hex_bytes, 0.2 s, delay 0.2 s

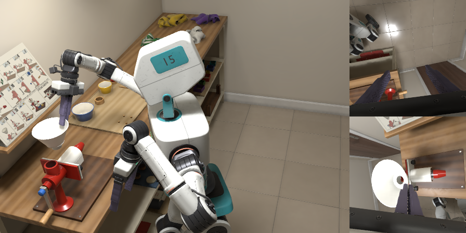R -508 896 1313, -25 90 -36, 53 44 73, 3. L -239 944 934, -30 95 -5, -31 -15 -94, 102. Base. Camera 1264, -4 56 82, 100 7 0

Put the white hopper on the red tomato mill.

7D97EB908800800800FF5800800800800800800342800800800
